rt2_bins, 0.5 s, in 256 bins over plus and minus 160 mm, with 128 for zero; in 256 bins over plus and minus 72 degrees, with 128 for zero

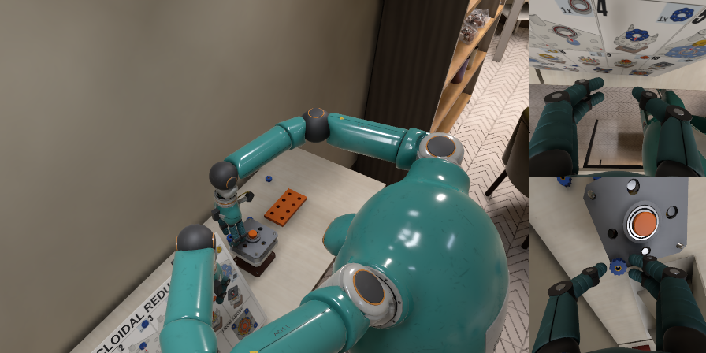R 457 83 128, 0 0 -100, -96 27 0, 30, tips 0 -24 145, 12 23 147, -12 23 147. L 313 322 218, -1 -1 -100, -1 -100 1, 39, tips 0 29 145, 12 -27 147, -12 -27 147. Base. Camera -83 642 1082, 43 -59 -69, -82 -58 -2

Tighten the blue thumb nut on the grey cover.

0 128 129 128 128 128 233 194 128 128 128 128 128 128 128 128 128 128 128 128 128 128 128 176 128 128 128 128 128 128 128 128 128 128 128 128
